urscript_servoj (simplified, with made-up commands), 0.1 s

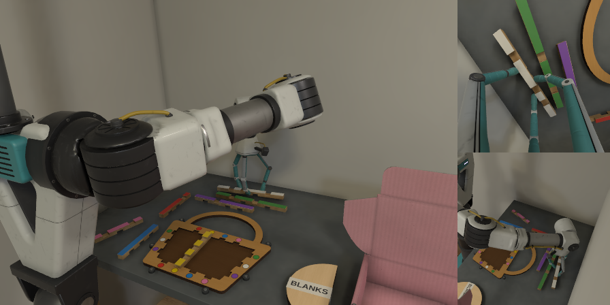R joints 97 26 -113 65 -77 73 90, 649 -114 24, 0 0 -100, -59 81 0, 49, tips 0 -44 200, 5 3 199, -37 22 199. Torso joints 358. Camera -295 -553 583, 82 44 -37, 46 -89 -5
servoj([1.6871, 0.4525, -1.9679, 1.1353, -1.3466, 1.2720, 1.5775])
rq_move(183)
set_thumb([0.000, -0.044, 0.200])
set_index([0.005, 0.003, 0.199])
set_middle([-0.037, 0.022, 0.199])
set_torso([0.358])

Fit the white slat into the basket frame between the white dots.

servoj([1.7350, 0.5127, -1.9610, 1.2775, -1.3614, 1.2905, 1.3850])
rq_move(204)
set_thumb([0.000, -0.042, 0.200])
set_index([-0.002, -0.001, 0.196])
set_middle([-0.031, 0.022, 0.199])
